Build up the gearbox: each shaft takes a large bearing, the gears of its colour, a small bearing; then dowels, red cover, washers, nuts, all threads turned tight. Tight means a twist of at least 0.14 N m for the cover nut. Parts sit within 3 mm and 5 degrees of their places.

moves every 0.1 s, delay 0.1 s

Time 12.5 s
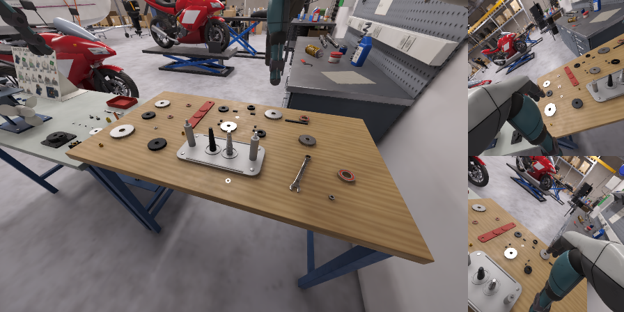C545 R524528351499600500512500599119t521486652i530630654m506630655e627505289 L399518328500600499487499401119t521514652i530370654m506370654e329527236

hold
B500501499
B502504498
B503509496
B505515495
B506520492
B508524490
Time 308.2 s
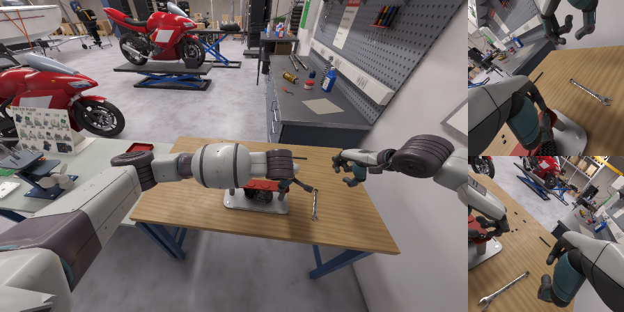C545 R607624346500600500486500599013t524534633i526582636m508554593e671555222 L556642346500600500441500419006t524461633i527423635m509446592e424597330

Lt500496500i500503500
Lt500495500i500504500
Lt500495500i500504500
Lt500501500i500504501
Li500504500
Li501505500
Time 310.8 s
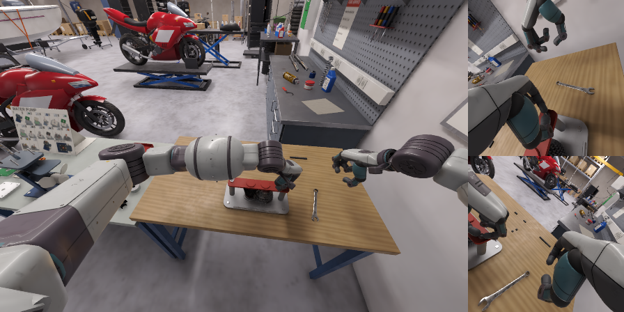C545 R607624346500600500486500599013t524534633i526582636m508554593e672555222 L556642346500600500416500445000t525458634i527431636m509445583e418590331

L501504500500508500500t500485493i503514492
L501504500500508500500
L501504500500507500500t500483492i501515491m500500499
L500504500500507500500
L500504502500507500500t501482492i502516490m500500498
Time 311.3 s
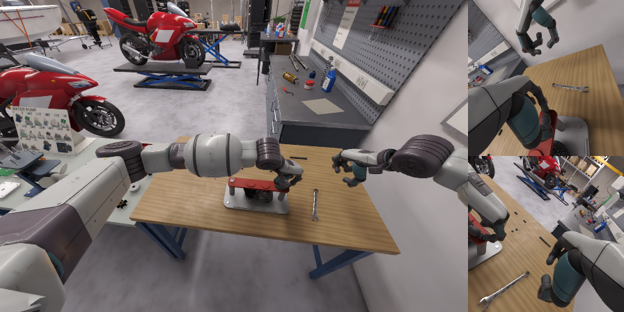C545 R607624346500600500486500599013t524534633i526582636m508554593e672555222 L556642346500600500410500456001t525459634i529431636m509444582e417588332

L500504502499508500500
L500504502499508500500t502481490i504517489
L500504502500507500500
L500504502500507500500e499493503
L500504501500507500500
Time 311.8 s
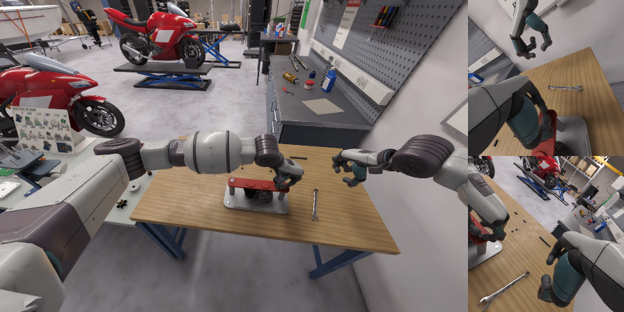C545 R607624346500600500486500599013t524534633i526582636m508554593e672555222 L557642345500600500405500468001t526459634i527431636m509445580e417586333

L500504501500507500500
L500504501500507500500
L500504501500508501500
L500504501500508500500
L500504501500506500500t499481491m500500499
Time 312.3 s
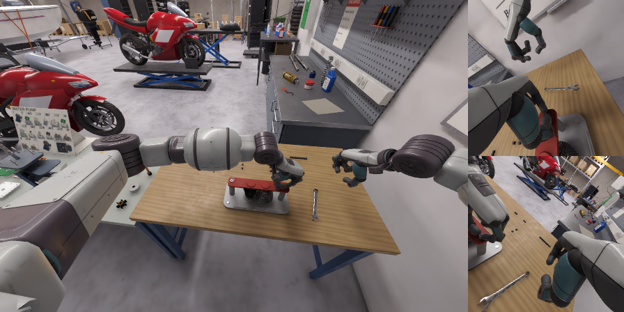C545 R607624345500600500486500599013t524534633i526582636m508554593e672555222 L557642345500600500402500479001t527459634i527431636m509445580e417583334

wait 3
Lt499490496i502509495
Lt500499500i500501500
Lt500501500i500499500
Lt500501500
Lt500502500i500498500
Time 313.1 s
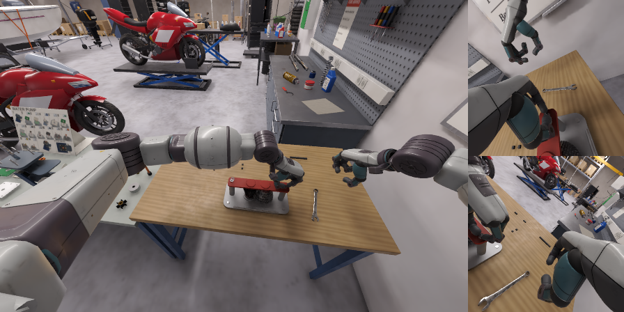C545 R607624345500600500486500599013t524534633i526582636m508554593e672555222 L557642346500600500401500484002t527460634i527431636m509445579e417583334

Lt500502500
Lt500505500i499494500m500500501
Lt498509501i498488500m500501507
L500500500t498507499i498486499m500500507
Lt498504500i499489499m500500507
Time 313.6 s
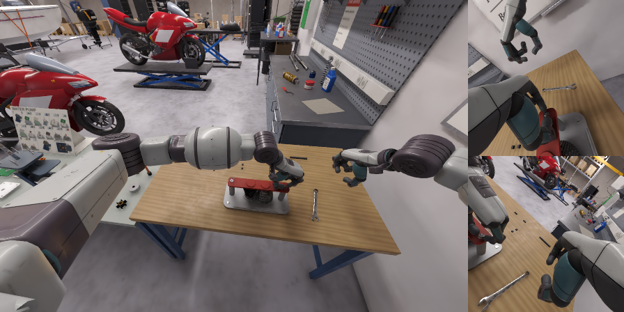C545 R607624345500600500486500599013t524534633i526582636m508554593e671555222 L556643346500600500401500484011t527466634i526423636m509445581e417583334

Lt498500499i500498499m500500507
Lt499498499i501503500m500501506
Lt499497500i500504501
Lt500497500m500500502
hold
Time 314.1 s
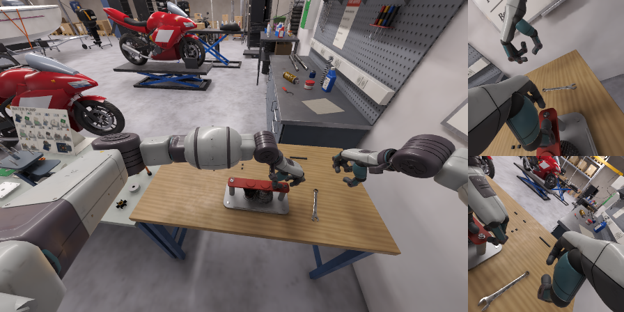C545 R607624345500600500486500599013t524534633i526582636m508554593e671555222 L556643346500600500401500484015t524467633i526417635m509446592e417583334

hold
L500500500
L500498500
L500497500
hold
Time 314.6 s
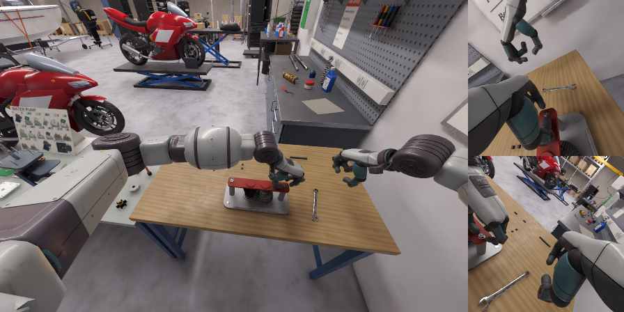C545 R607624345500600500486500599013t524534633i526582636m508554593e671555222 L556642346500600500401500484013t524466633i526418636m509446593e417582334

hold
hold
Lt500499500i501504500
Lt500497500i501505500
hold
Lt500497500
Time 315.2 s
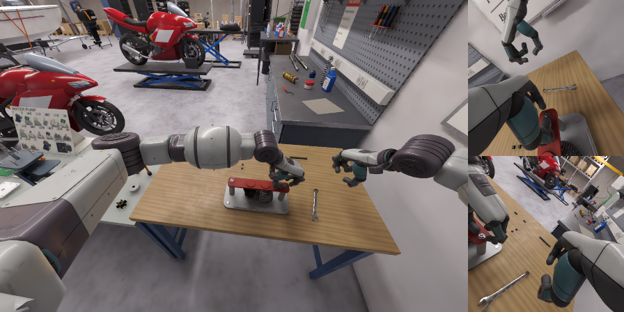C545 R607624345500600500486500599013t524534633i526582636m508554593e671555222 L556642346500600500401500484011t524464633i526421636m509446593e417582334

hold
Lt500498500
Lt500500499i500503499m500500499
Lt500501500i500501500m499500500
L500500499500492500500t500500499i500501500e500515494
L499501499500476500500t500499500i500499500m500500501e501531488
L498502499500462500500
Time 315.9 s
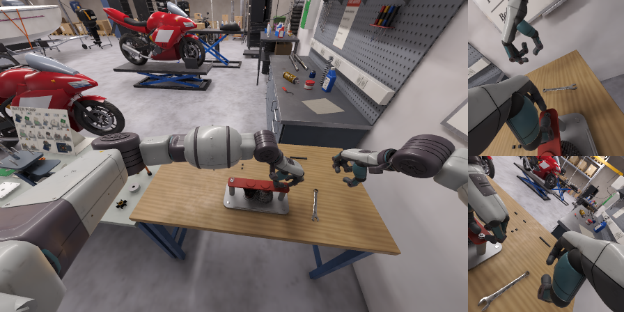C545 R607624345500600500486500599013t524534633i526582636m508554593e671555222 L556642346500600500402500481006t524462633i527424635m508446592e417584333

L498500500500453500500
L499499500501451500500
L500500499501465500500
L501500500
hold
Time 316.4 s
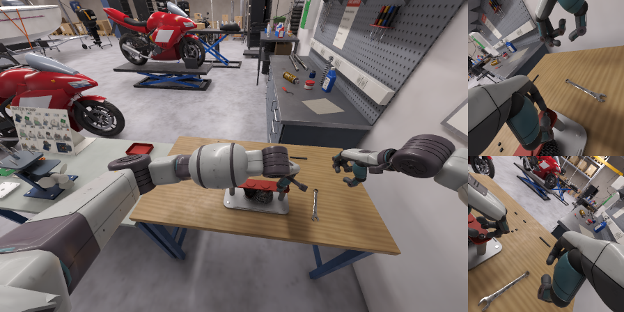C545 R607624345500600500486500599013t524534633i526582636m508554593e671555222 L556642345501600499436500423006t524461633i527423635m509446593e423600328

hold
hold
hold
hold
L500500499
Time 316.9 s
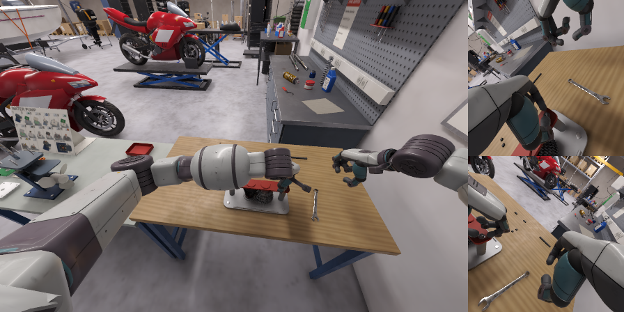C545 R607624345500600500486500599013t524534633i526582636m508554593e672555222 L556642345500600500438500421006t524461633i527423635m509446593e424600328

hold
hold
hold
Lt500497500i500503500
Lt500495500i501505500
hold
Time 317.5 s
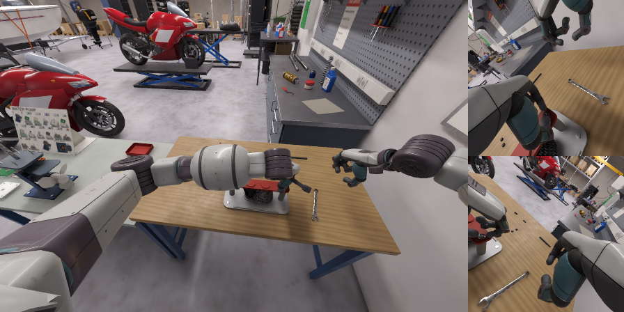C545 R607624345500600500486500599013t524534633i526582636m508554593e672555222 L556642345500600500438500421005t524460633i527424635m509446593e424600328

Lt500500501i501505500
Lt500502500i500505500
Li500505500
Lt501495498i501505497m500500498
Lt501487494i502510493m500501496
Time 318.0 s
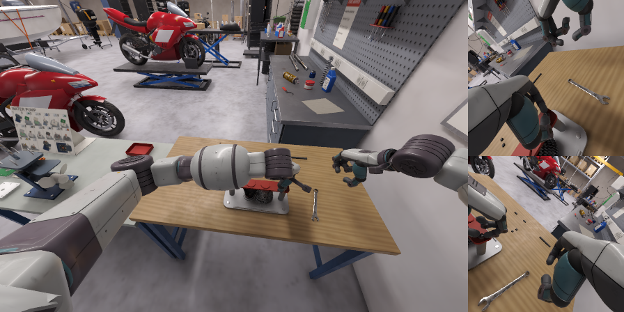C545 R607624345500600500486500599013t524534633i526582636m508554593e671555222 L556642345500600500438500421001t524459633i527431636m509446593e424600328

Lt502482492i503514490
Lm500500496
L500501500500501500500t502482492i503517490m500500496
L501503500500504500500m500500496
L501504500500506500500m500500496
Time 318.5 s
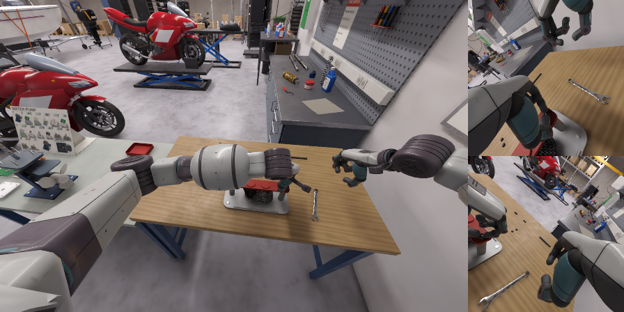C545 R607624345500600500486500599013t524534633i526582636m508554593e672555222 L556642345500600500438500422000t525457633i528430636m509446587e423600328

L501504500500507501500
L501504500500507501500m500500496e496494502
L501504500500507500500
L501504501500507500500t502483491m500499497
L501504501500507500500
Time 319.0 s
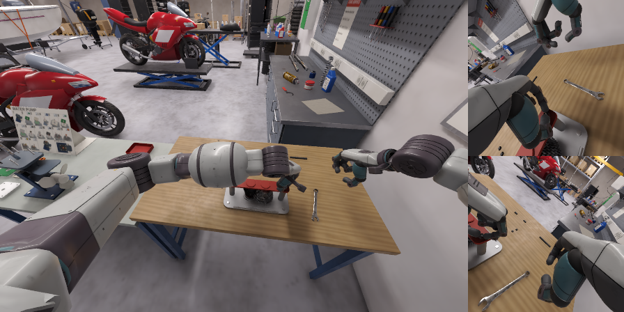C545 R607624346500600500486500599013t524534633i526582636m508554593e672555222 L556642345500600500429500429000t525457633i530431636m509446581e422598329

L501504501500508500500
L501504500500508500500m500499499
L501504500500508500500
L501504500500508500500
L501504500500508500500
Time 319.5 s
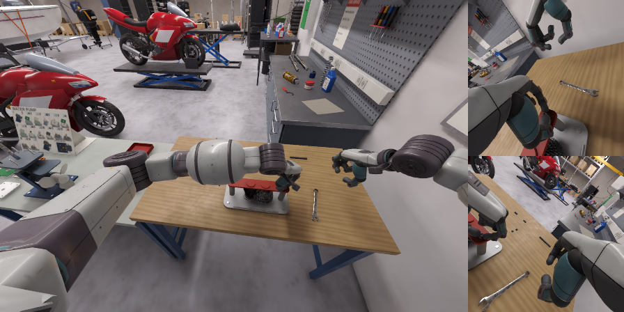C545 R607624346500600500486500599013t524534633i526582636m508554593e672555222 L556642345500600500421500438000t525458633i530431636m509444579e420596329

L501504500500508500500
L501504500500508500500
L501504501500508500500
L501504500499508500500
L501504500500508500500
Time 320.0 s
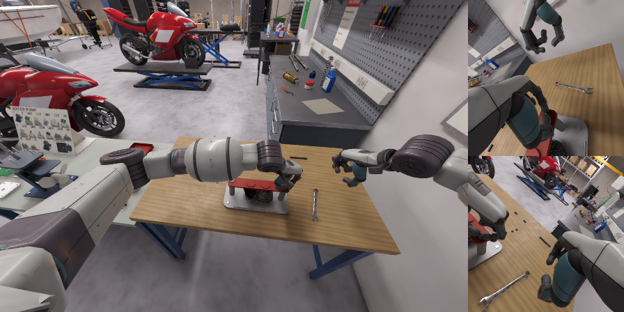C545 R607624346500600500486500599013t524534633i526582636m508554593e672555222 L556642346500600501414500448000t526458634i530430636m509444579e418594330

L501504500500508500500
L501504500500508500500e498492503
L501503500500508500500e499492503
L501503500500508500500
L501504500500508500500
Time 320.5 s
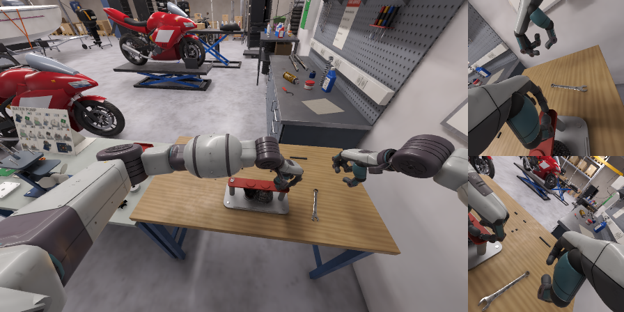C545 R607624346500600500486500599013t524534633i526582636m508554593e672555222 L556642346500600501409500459001t527458634i530430636m509444579e417591331

L501504500499508500500
L501503500499508501500
L501503500500508501500t501481490
L501503500500508500500
L501503500500508500500
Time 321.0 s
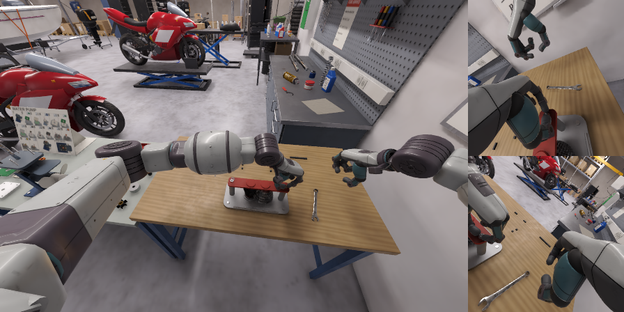C545 R607624346500600500486500599013t524534633i526582636m508554593e672555222 L556642346499600500404500471001t527458634i530430636m509444579e417588332

L501503500500508500500
L501503500500508500500
L501503500500506500500
hold
hold
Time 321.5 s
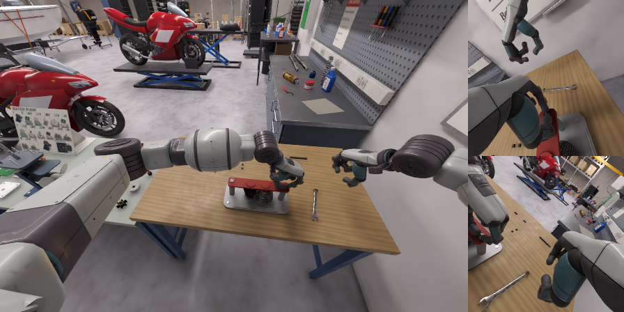C545 R607624346500600500486500599013t524534633i526582636m508554593e672555222 L557642346500600500401500483001t528458634i530430636m509444579e417587333

Lt500485493i500514492
Lt500495498i500505498
L501503500500501500500t500501500i499500500
Li498498500
Lt501501500
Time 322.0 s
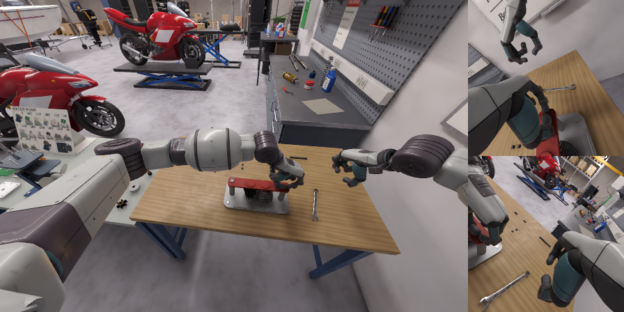C545 R607624346500600500486500599013t524534633i526582636m508554593e672555222 L557642345500600500401500484001t527459634i531431636m509444579e417587333

Lt500502500i500498500
Lt500504500i500496500
Lt499507500i499491500m500501504
Lt498508500i498490500m500501508
Lt497504500i497493500m500502509
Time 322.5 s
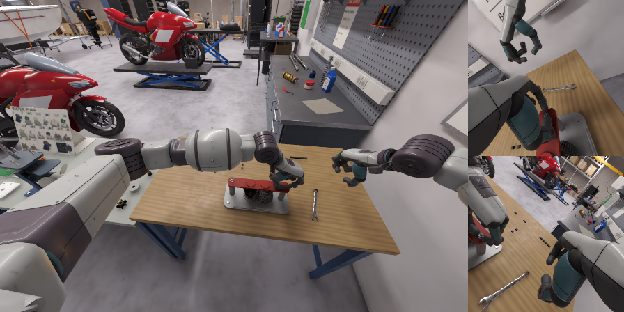C545 R607624346500600500486500599013t524534633i526582636m508554593e672555222 L557643345500600500401500485008t528464634i530425636m509445580e417587333

Lt497499500i497497499m500500507
Lm500500505
Lm500499504
L500499500i499500500
L500498500
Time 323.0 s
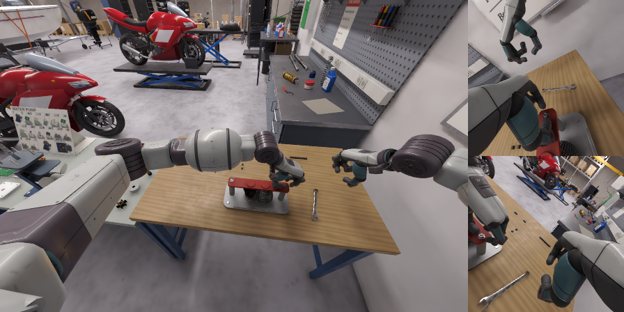C545 R607624346500600500486500599013t524534633i526582636m508554593e671555222 L557643345500600500401500485013t524466634i526418635m509446592e417587333

L500497500
hold
hold
hold
L495490501500499500500
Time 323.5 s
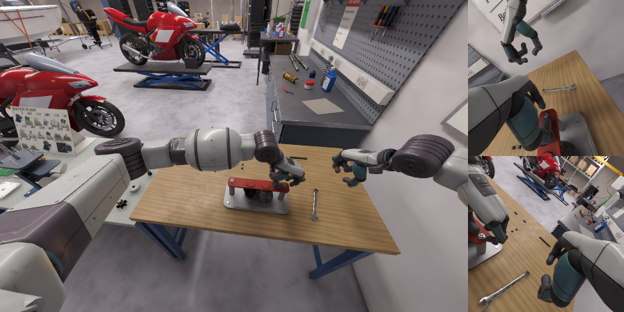C545 R607624346500600500486500599013t524534633i526582636m508554593e671555222 L557642345500600500401500485014t524466634i526418635m509445593e417586333

L488480502500498500500
L476476506500491500500e476486498
L465482507499484500500
L458489509499480500500
L456492509500480500500
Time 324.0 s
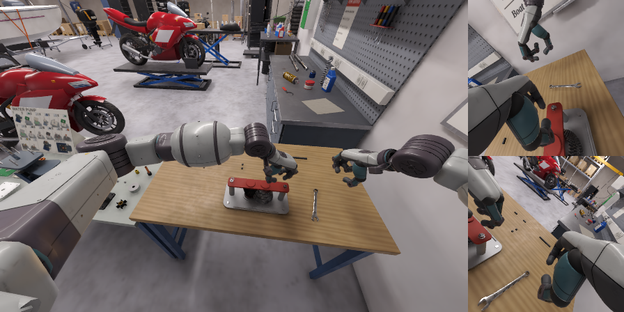C545 R607624345500600500486500599013t524534633i526582636m508554593e671555222 L546634348500600500405500470014t524466634i526418635m509445593e409582332

L456494509500480500500
L456494509500480500500e464496484
L456493510500479501500e466494484
L456494510500479501500e469495483
L457493510500480501500e470496482
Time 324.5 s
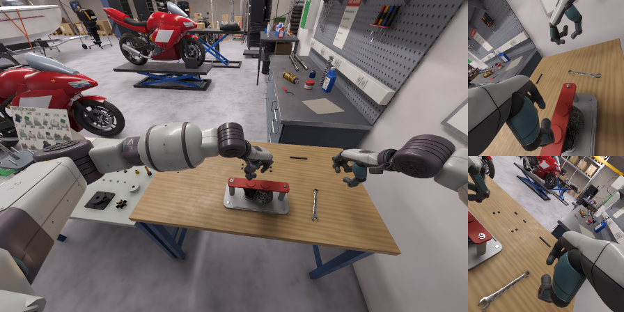C545 R607624345500600500486500599013t524534633i526582636m508554593e671555222 L524630352500600500421500438014t524466634i526418635m509445593e390581323

L456494509500480501500e471496482
L456493509500480501500e473495482
L456494509500479501500e474494482
L457494510500479501500e476493483
L457494509500480501500e477493483
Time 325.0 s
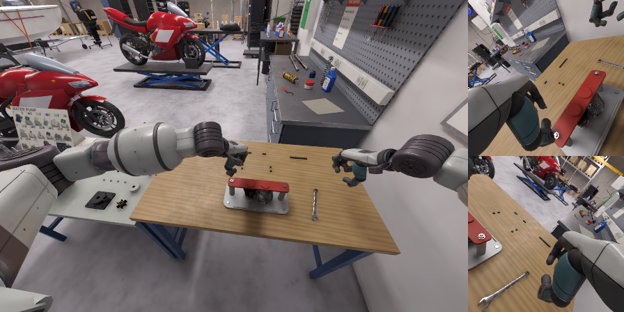C545 R607624346500600500486500599013t524534633i526582636m508554593e672555222 L502627357500600500448500415014t524466634i526418635m509445593e375579314

L457494509500480501500e478493484
L456493510500480501500e479492484
L456494510500479500500e480492484
L456493510500479500500
L457495509500480501500
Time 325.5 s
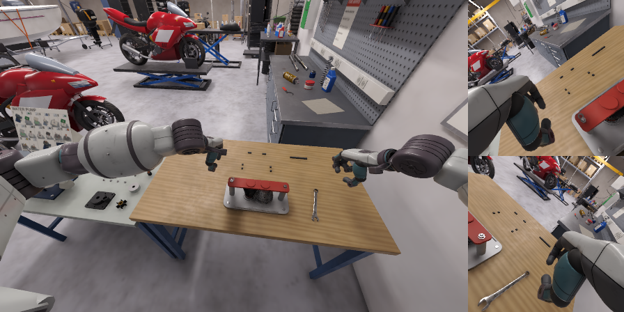C545 R607624345500600500486500599013t524534633i526582636m508554593e671555222 L480623362501600500481500402014t524466634i526418635m509445593e364575305

L459497509500481501500
L468504507500486501500
L479508505500492501500
L490507502500497501500
hold
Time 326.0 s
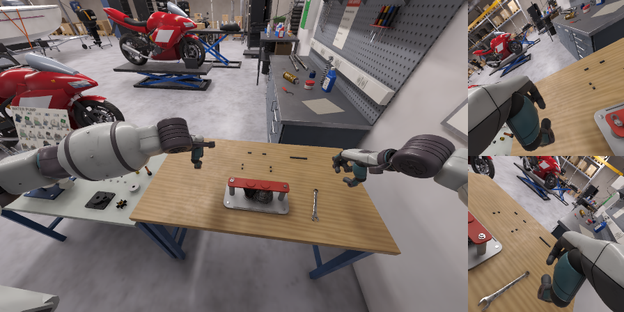C545 R607624345500600500486500599013t524534633i526582636m508554593e672555222 L464624365500600500505500400014t524466634i526418635m509445593e357574297

L500501500
hold
hold
L504501499500508500500t500497500i500504500
L508502497500516500500t500498499i500502499e495493495
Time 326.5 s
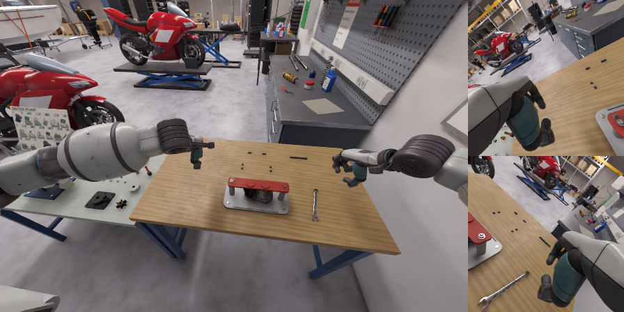C545 R607624345500600500486500599013t524534633i526582636m508554593e671555222 L464624365500600500505500400013t524466634i526418635m509445593e357574297

L510503496500520500500t501493497i501507497m500500498e493492494
L511502496500521500500t500499500i500502500m500501500
L511503496500521500500t500500499i500501500
L511501496500521500500t500495498i501506498m500500498
L510502496500521499500t500500501i500499501m500500501
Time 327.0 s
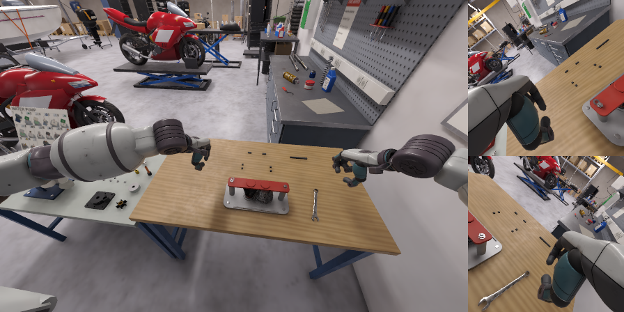C545 R607624345500600500486500599013t524534633i526582636m508554593e671555222 L469625363499600500471500404007t524462632i526423634m509446592e354571295

L510502496499521499500t500499500i500501500m500499500
L510503496499521499500t499502502i499496502m500500502
L511502496500521499500t500501501
L511503496500521499500e500494501
L511502496500521499500
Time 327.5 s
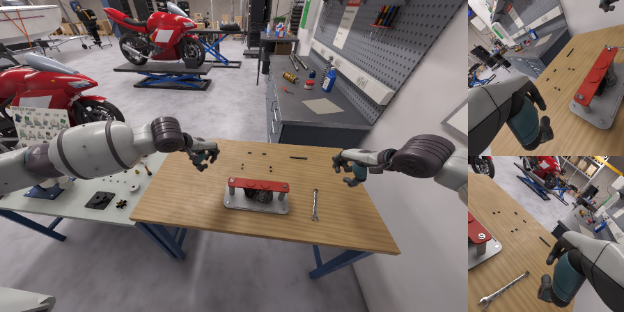C545 R607624345500600500486500599013t524534633i526582636m508554593e671555222 L475627361499600500436500423006t524461633i526423635m509446593e353569294

L511502496500521500500
L511503496500521500500
L511503496499521500500
L510502496499520499500
L511502496499520499500
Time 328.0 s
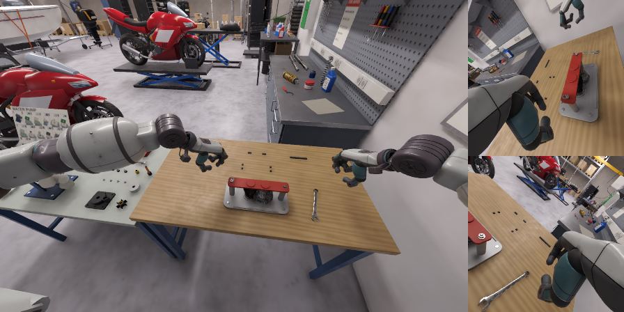C545 R607624346500600500486500599013t524534633i526582636m508554593e671555222 L480628359499600500414499448006t524461633i526422635m509446593e355569297

L511502496500520500500
L511503496500521500500
L511503496500521500500
L511503496499521500500
L511502496499520500500e514502515
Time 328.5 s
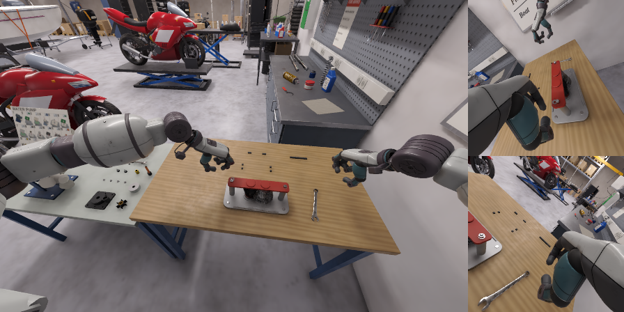C545 R607624346500600500486500599013t524534633i526582636m508554593e671555222 L485630357500600501402500481006t524461633i526422635m509446593e359570301

L511503496499520500500
L510503496500520500500
L511503496500521500500
L511502497500521500500
L511503496499521501500
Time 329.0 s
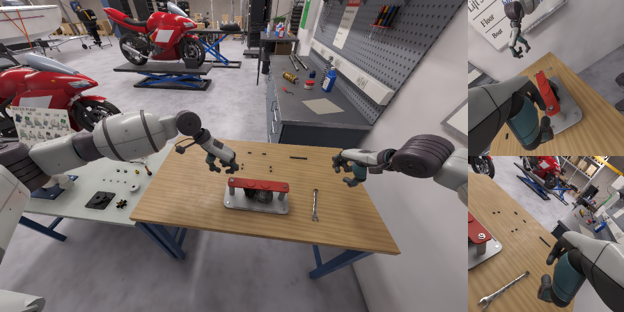C545 R607624346500600500486500599013t524534633i526582636m508554593e671555222 L491631355500600500401500517006t524461633i526422635m509446593e366572308

L511504496499520501500
L511504496500520501500e521503517
L511504496500520500500e521502516
L510505496500521500500
L509506496500520501500
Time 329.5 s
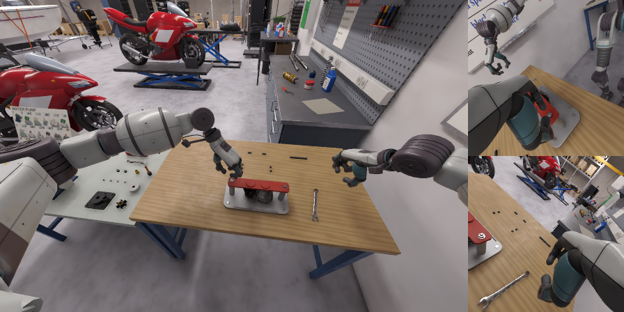C545 R607624345500600500486500599013t524534633i526582636m508554593e671555222 L496633353500600500414500550006t524461633i526422635m509446593e376575316

L509509496500516501500
L508510498500511501500
L505508498
L502503499499502500500
hold
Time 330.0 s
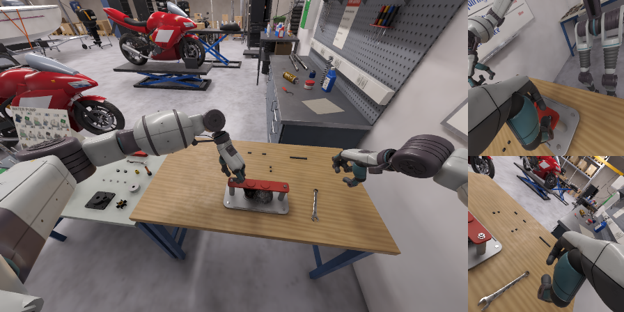C545 R607624345500600500486500599013t524534633i526582636m508554593e671555222 L500636352500600500426500567006t524461633i526422635m509446593e385578321

L499500500500500500500
hold
hold
L500502500t500499500i500501500
L500504501
L500506501
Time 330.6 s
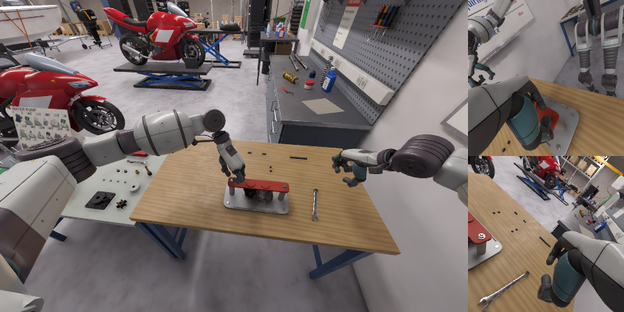C545 R607624346500600500486500599013t524534633i526582636m508554593e671555222 L499637352500600500426500567006t524461633i526423635m509446593e385578321

L500507500
L500507500
L500507500
L501507500
L501508499
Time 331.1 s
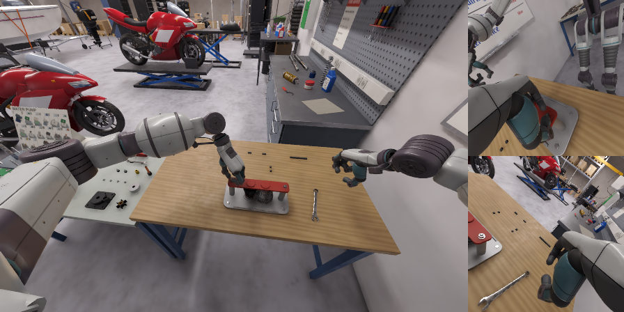C545 R607624346500600500486500599013t524534633i526582636m508554593e671555222 L499640352500600500426500567005t524460633i526423635m509446593e386580321

L500505500
hold
hold
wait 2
Lt500497500i501504500
Lt500496500i501505500
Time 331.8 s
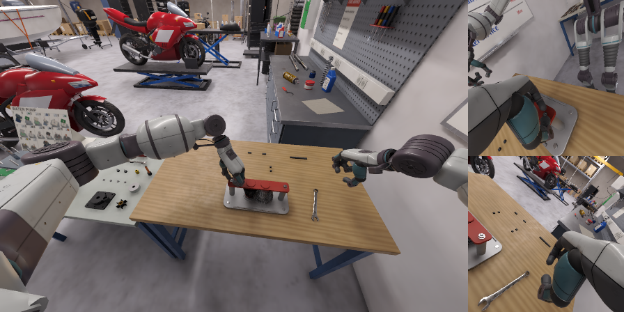C545 R607624346500600500486500599013t524534633i526582636m508554593e671555222 L499642352500600500426500567005t524460633i526423635m509446593e386581321

Lt500496500i501505500
Lt499497500i500505500
Lt500497500i500502500
Lt500499498i500503498
Lt502492495i502509495m500500497
